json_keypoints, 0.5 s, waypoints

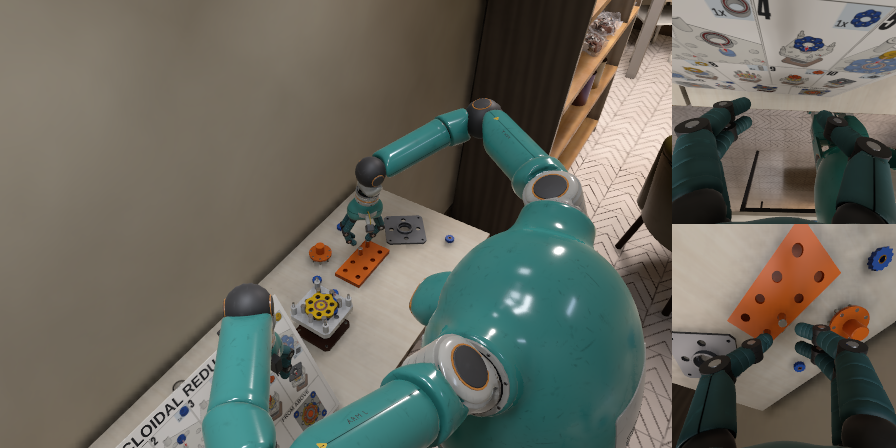R 468 -213 75, 12 -3 -99, 70 71 7, 24, tips 0 -21 146, 12 20 147, -12 20 147. L 313 322 219, -1 0 -100, 0 -100 0, 73, tips 0 46 146, 12 -44 147, -12 -45 147. Base. Camera -83 642 1082, 43 -59 -69, -82 -58 -2
{"right": {"points": [453.1, -210.2, 193.8, 452.4, -228.9, 73.3, 483.3, -197.7, 76.3], "thumb": [0.0, -21.3, 145.8], "index": [11.5, 19.9, 147.0], "middle": [-11.5, 19.8, 146.6]}, "left": {"points": [314.8, 321.8, 338.6, 312.9, 274.9, 218.7, 313.2, 368.2, 218.6], "thumb": [0.0, 45.9, 145.6], "index": [11.5, -44.2, 147.1], "middle": [-11.5, -44.6, 146.7]}, "base": [0.0, 0.0, 0.000]}

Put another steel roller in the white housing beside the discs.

{"right": {"points": [455.0, -211.1, 159.1, 454.2, -229.8, 38.5, 485.0, -198.6, 41.5], "thumb": [0.0, -21.4, 145.8], "index": [11.5, 20.0, 146.9], "middle": [-11.5, 19.9, 146.5]}, "left": {"points": [314.7, 322.0, 338.4, 312.8, 275.8, 218.5, 313.0, 367.9, 218.3], "thumb": [0.0, 45.6, 145.6], "index": [11.5, -44.6, 147.1], "middle": [-11.5, -44.5, 146.8]}, "base": [-0.1, 0.4, -0.001]}
